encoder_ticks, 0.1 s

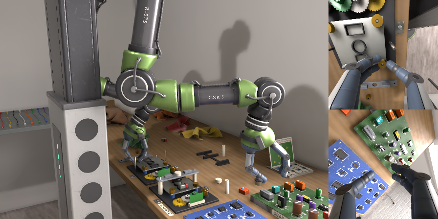R joints 31 -19 112 2 -109 2, 329 -364 948, 35 -20 -91, 76 -51 41, 37, tips 0 -28 145, 12 27 146, -12 26 146. L joints -16 -31 100 3 -108 4, 152 194 843, 1 0 -100, -98 21 -1, 11, tips 0 15 146, 12 -12 147, -12 -14 147. Torso joints 826. Base. Camera -331 -967 1330, 46 86 -22, 88 -47 -2
2400,1836,3319,2071,809,2074,37,0,-28,145,12,27,146,-12,26,146,1864,1697,3181,2082,816,2095,11,0,15,146,12,-12,147,-12,-14,147,826,0,0,2048

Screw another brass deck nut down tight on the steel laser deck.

2399,1836,3319,2071,810,2074,37,0,-28,145,12,27,147,-12,27,146,1672,1693,3182,1935,826,1884,0,0,4,142,12,-5,144,-12,-7,144,826,0,0,2048
